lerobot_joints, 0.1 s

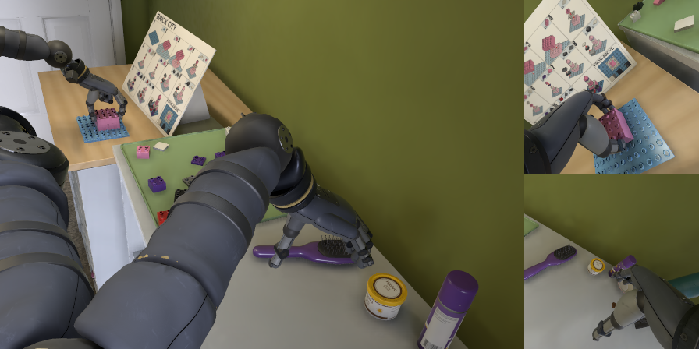R joints 67 109 -56 135 -108 73 -120, 370 -450 1050, 0 0 -100, 88 -48 0, 96, tips 15 -12 123, 21 106 124, 4 106 125, -13 107 122, -28 104 102. L joints 68 80 -89 92 92 -32 -10, 524 456 846, 1 0 -100, -95 31 -1, 57, tips 15 -10 124, 23 -82 125, 5 -82 124, -10 -42 56, -22 -42 51. Torso joints 676. Base. Camera -37 -701 1492, 62 56 -56, 71 -70 9
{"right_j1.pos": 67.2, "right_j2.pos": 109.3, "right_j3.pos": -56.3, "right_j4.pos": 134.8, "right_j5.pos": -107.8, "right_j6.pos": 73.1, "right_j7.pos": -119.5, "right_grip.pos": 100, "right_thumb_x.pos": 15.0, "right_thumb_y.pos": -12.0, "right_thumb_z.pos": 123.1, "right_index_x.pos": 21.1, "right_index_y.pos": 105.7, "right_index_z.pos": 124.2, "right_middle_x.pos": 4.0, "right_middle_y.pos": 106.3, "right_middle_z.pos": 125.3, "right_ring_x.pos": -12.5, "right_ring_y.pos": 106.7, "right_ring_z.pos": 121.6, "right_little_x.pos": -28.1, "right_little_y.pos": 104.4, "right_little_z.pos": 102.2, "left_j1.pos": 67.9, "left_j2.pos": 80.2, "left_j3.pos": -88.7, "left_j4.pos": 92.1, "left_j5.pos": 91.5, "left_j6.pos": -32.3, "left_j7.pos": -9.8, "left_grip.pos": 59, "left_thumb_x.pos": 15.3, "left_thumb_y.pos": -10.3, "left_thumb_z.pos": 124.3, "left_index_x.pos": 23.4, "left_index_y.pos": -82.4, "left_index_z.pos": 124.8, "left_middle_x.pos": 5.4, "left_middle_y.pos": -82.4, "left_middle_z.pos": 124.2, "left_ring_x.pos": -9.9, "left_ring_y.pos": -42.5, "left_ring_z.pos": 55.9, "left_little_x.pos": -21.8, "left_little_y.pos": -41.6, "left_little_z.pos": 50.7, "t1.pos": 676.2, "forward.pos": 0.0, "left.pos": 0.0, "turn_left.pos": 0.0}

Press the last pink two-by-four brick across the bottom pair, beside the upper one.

{"right_j1.pos": 67.2, "right_j2.pos": 109.1, "right_j3.pos": -56.2, "right_j4.pos": 134.8, "right_j5.pos": -107.9, "right_j6.pos": 73.3, "right_j7.pos": -119.4, "right_grip.pos": 100, "right_thumb_x.pos": 14.9, "right_thumb_y.pos": -12.0, "right_thumb_z.pos": 123.1, "right_index_x.pos": 21.1, "right_index_y.pos": 105.6, "right_index_z.pos": 124.3, "right_middle_x.pos": 3.9, "right_middle_y.pos": 106.3, "right_middle_z.pos": 125.3, "right_ring_x.pos": -12.6, "right_ring_y.pos": 106.7, "right_ring_z.pos": 121.6, "right_little_x.pos": -28.2, "right_little_y.pos": 104.3, "right_little_z.pos": 102.2, "left_j1.pos": 67.8, "left_j2.pos": 80.0, "left_j3.pos": -88.8, "left_j4.pos": 91.7, "left_j5.pos": 91.7, "left_j6.pos": -32.8, "left_j7.pos": -9.9, "left_grip.pos": 44, "left_thumb_x.pos": 18.3, "left_thumb_y.pos": -55.5, "left_thumb_z.pos": 111.3, "left_index_x.pos": 21.9, "left_index_y.pos": -60.0, "left_index_z.pos": 121.4, "left_middle_x.pos": 5.3, "left_middle_y.pos": -62.2, "left_middle_z.pos": 120.0, "left_ring_x.pos": -10.4, "left_ring_y.pos": -42.0, "left_ring_z.pos": 56.4, "left_little_x.pos": -21.2, "left_little_y.pos": -41.2, "left_little_z.pos": 51.0, "t1.pos": 676.3, "forward.pos": -0.1, "left.pos": 0.0, "turn_left.pos": 0.0}
